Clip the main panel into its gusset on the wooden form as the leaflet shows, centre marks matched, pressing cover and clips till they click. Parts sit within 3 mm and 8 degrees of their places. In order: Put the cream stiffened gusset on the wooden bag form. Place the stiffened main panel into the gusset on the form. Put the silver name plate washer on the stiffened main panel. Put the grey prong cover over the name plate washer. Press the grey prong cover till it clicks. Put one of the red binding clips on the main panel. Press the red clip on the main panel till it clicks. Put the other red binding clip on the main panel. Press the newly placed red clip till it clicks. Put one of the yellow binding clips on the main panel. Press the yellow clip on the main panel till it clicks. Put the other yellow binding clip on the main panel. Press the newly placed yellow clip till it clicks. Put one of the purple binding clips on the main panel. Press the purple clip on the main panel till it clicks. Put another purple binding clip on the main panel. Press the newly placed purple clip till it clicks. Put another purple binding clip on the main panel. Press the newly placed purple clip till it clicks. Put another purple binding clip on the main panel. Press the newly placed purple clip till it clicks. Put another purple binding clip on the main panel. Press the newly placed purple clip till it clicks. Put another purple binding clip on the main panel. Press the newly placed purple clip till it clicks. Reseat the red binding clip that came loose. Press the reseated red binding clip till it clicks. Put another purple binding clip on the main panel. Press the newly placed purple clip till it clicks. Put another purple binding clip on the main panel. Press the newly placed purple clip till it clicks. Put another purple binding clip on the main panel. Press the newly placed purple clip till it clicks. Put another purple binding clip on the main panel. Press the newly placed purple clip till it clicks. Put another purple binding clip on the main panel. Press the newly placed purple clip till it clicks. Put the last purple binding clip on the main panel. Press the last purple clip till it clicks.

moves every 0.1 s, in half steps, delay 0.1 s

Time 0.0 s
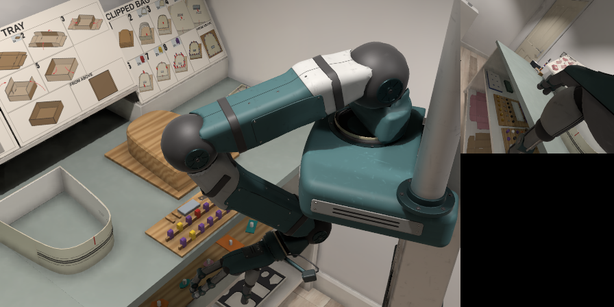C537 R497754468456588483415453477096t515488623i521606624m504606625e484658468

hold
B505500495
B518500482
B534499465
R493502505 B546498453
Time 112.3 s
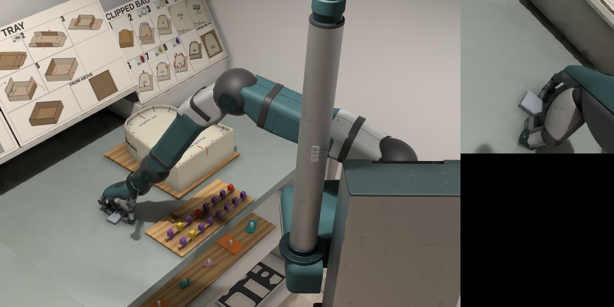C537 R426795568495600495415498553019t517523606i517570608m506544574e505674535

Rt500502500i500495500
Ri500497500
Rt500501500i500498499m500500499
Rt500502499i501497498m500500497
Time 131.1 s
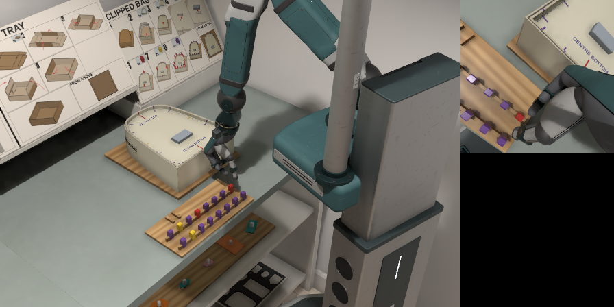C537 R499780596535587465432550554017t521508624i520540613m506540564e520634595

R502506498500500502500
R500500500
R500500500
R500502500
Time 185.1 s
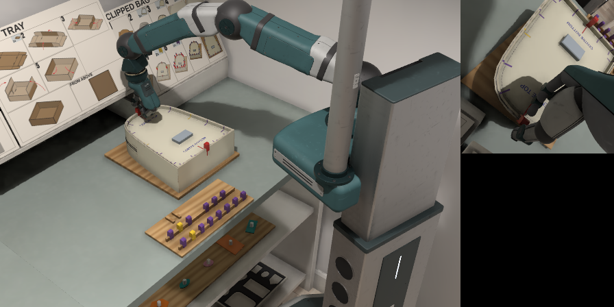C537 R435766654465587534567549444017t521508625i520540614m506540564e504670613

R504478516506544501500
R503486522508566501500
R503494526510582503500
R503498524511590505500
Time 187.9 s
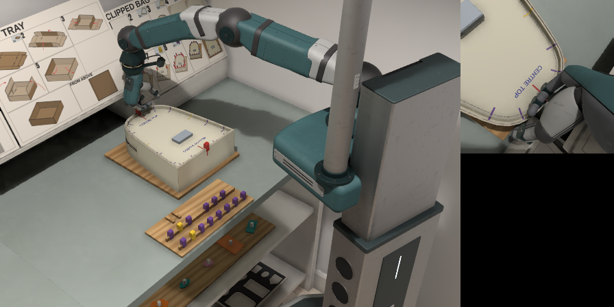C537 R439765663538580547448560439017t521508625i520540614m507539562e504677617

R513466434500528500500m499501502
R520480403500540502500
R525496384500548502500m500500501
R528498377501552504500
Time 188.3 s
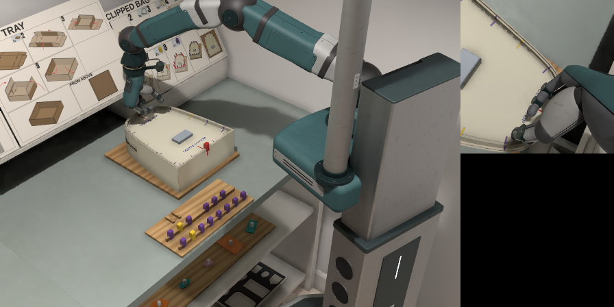C537 R443760647547580537435559452018t521508625i520540614m505541564e506663611

R530500377499552504500
R531502379499552504500m500500499
R531508379498554502500
R531514381496554503500
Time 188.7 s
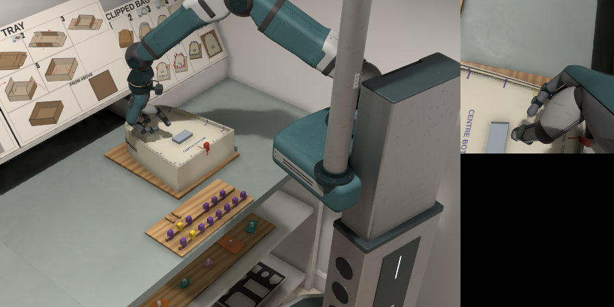C537 R449761621554582517420557480018t521508625i520540614m505540564e509649600

R533522381497554504500
R533530383497554504500
R535536382497552504500
R535542382494552503500
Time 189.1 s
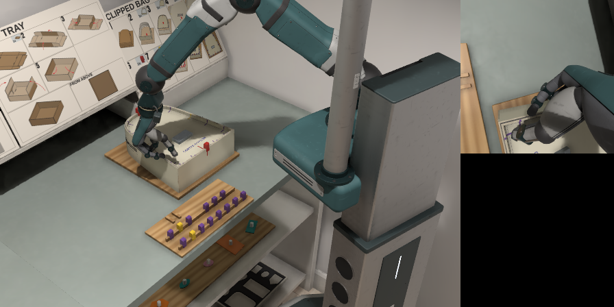C537 R456766595554584494417554510018t521508625i520540614m505540564e511642589

R535544384494552503500
R535544384495552505500
R536542388493550505500
R535540397492546503500
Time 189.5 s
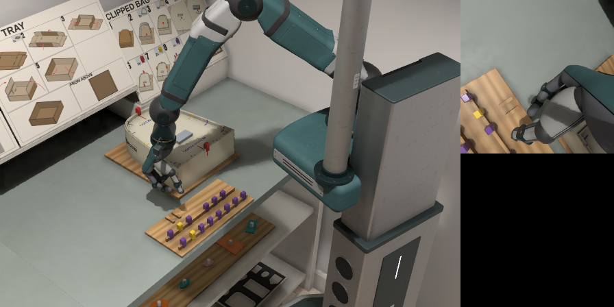C537 R463775570545585472424553537018t521508625i520540614m505540564e510641578

R526538424494534501500
R515536458496520501500
R504524483
hold
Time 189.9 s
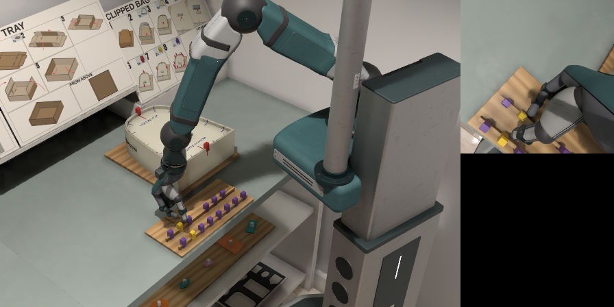C537 R467783557537584460433554551018t521508625i520540614m505540564e508644569

R500502498
hold
hold
R500506500500502500500
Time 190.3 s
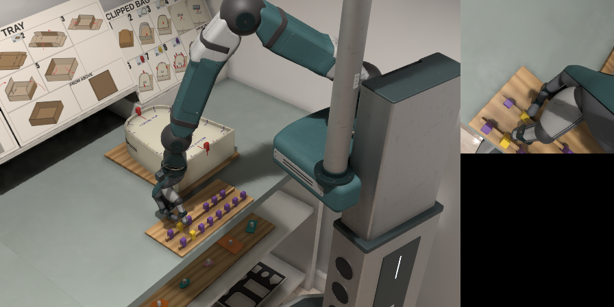C537 R467783556537584460433554551018t521508625i520540614m505540564e508645569

R500518500
R500526500
R500528500
R500520500
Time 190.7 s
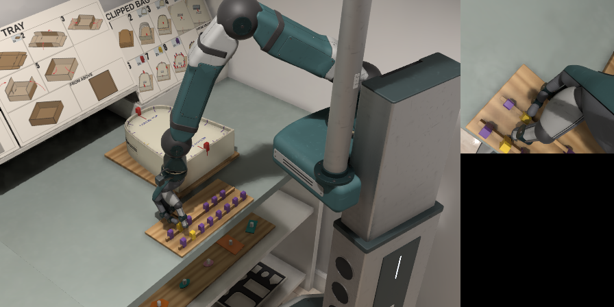C537 R467787556537584460433554551018t521508625i520540614m505540564e506647569

R502510500
hold
hold
Rt500508500
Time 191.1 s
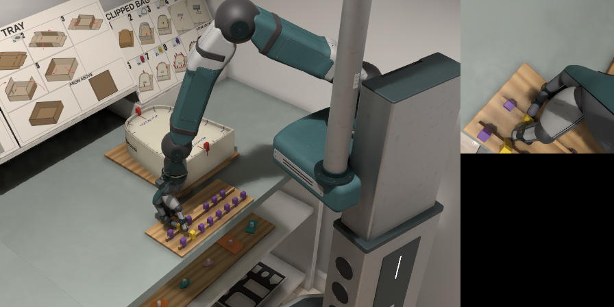C537 R467789556537584460433554551018t521508625i520540614m505540564e505649568

Rt499510500
Rt499510500
Rt500507500
Rt500508500i500499499
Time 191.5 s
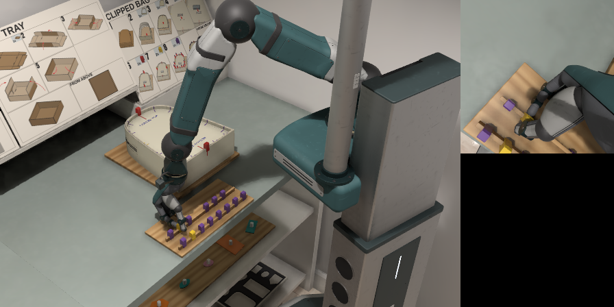C537 R467789556537584460433554551010t520516625i520540615m505540564e505649569

Rt501508499i500498498
Rt502508499i500496497
hold
Rt501504500
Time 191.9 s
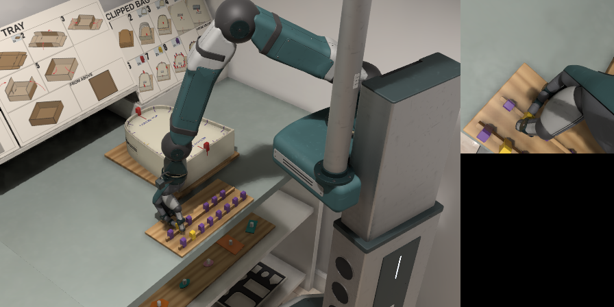C537 R467789556537584460433554551006t521520625i520541614m505540564e505649569

Rt501504500i500496498
hold
hold
R500492500
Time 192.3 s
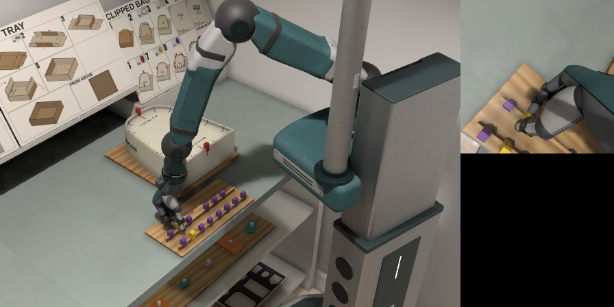C537 R467789556537584460433554551007t522519625i520541615m505540564e505649569

R500480500
R501466504500502500500
R502454516500508500500
R500442546500520498500
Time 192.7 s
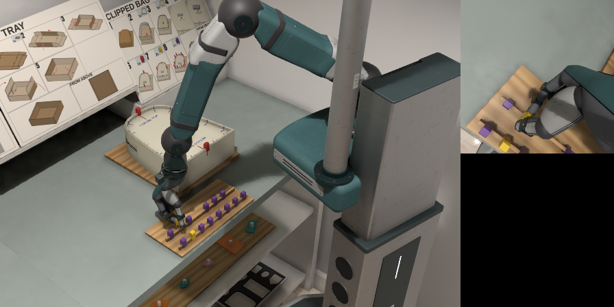C537 R467786556537584460434554552007t522519625i520541615m505540564e507646569

R502434580499532496500
R501426603497542496500
R505424614497548496500
R508430622497550496500
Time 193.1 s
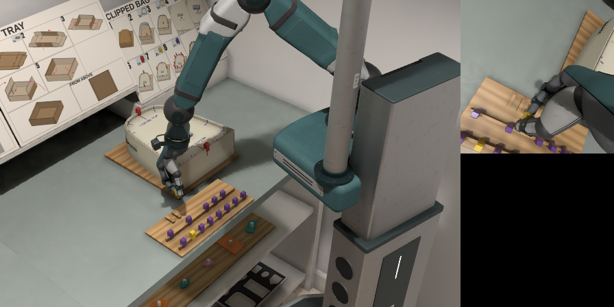C537 R467770573527583451449555566007t522519625i520541615m505540564e514636578

R511442628497552496500
R515458633497552496500
R520472639497552496500
R522488640497550496500
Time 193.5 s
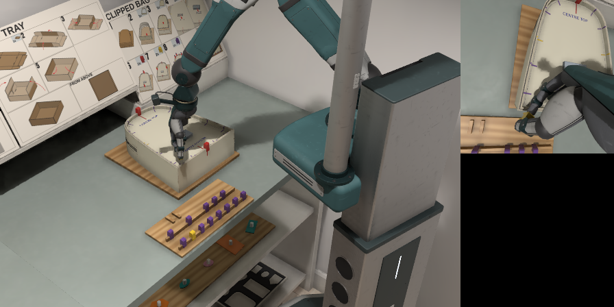C537 R469759599508582443478557579007t522519625i520541615m505540564e524629590

R524498640498550498500
R524504638498550498500
R524508638498550498500
R520512637498550498500
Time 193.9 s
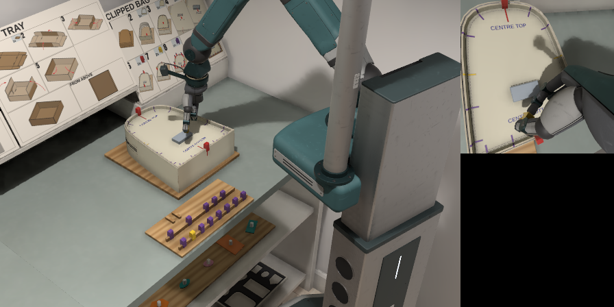C537 R472758624491581442505559581007t522519625i520541615m505540564e528630603

R516514635498550498500
R514516625498546498500
R512520607498540498500
R507526572500526500500
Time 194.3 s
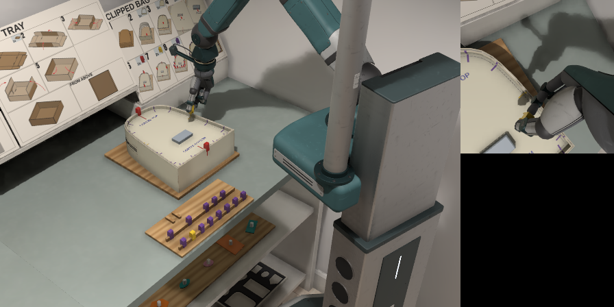C537 R476761654472580447536560572007t522519625i520541615m505540564e529637617

R503528536500514500500
R499520510
hold
R500502500
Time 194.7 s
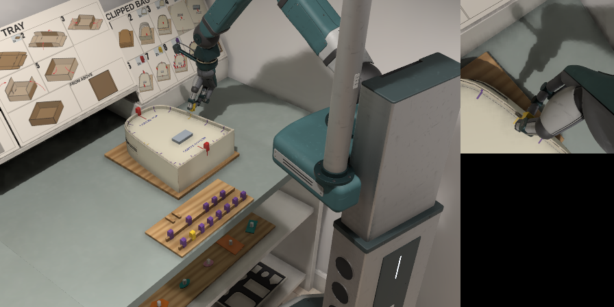C537 R476765661467580450543560568007t522519625i520541615m505540564e528642623

hold
hold
R498506500502498502500
R498510500502496502500
R498514498
